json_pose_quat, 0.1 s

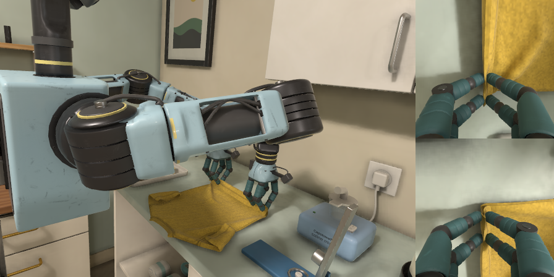R 549 -126 915, 0 1 -100, -100 3 0, 1, tips 19 -10 129, 19 7 129, -19 7 129, -19 -9 130. L 559 80 915, -1 0 -100, -100 3 1, 0, tips 19 9 129, 19 -7 129, -19 -8 129, -19 8 129. Base. Camera -47 -575 1288, 62 74 -25, 78 -63 8
{"right": {"position": [0.549, -0.126, 0.915], "rotation": [0.003, -0.696, 0.718, 0.001], "gripper": 0.001, "thumb": [0.019, -0.010, 0.129], "index": [0.019, 0.007, 0.129], "middle": [-0.019, 0.007, 0.129], "ring": [-0.019, -0.009, 0.130]}, "left": {"position": [0.559, 0.080, 0.915], "rotation": [0.005, 0.698, -0.716, -0.002], "gripper": 0.000, "thumb": [0.019, 0.009, 0.129], "index": [0.019, -0.007, 0.129], "middle": [-0.019, -0.008, 0.129], "ring": [-0.019, 0.008, 0.129]}, "base": [0.000, 0.000, 0.000]}

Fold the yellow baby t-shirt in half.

{"right": {"position": [0.551, -0.126, 0.914], "rotation": [0.004, -0.695, 0.719, -0.002], "gripper": 0.000, "thumb": [0.019, 0.012, 0.116], "index": [0.019, -0.025, 0.106], "middle": [-0.019, -0.025, 0.106], "ring": [-0.019, 0.024, 0.107]}, "left": {"position": [0.562, 0.080, 0.913], "rotation": [0.004, 0.697, -0.717, -0.001], "thumb": [0.019, -0.013, 0.116], "index": [0.019, 0.024, 0.107], "middle": [-0.019, 0.024, 0.106], "ring": [-0.019, -0.023, 0.107]}}
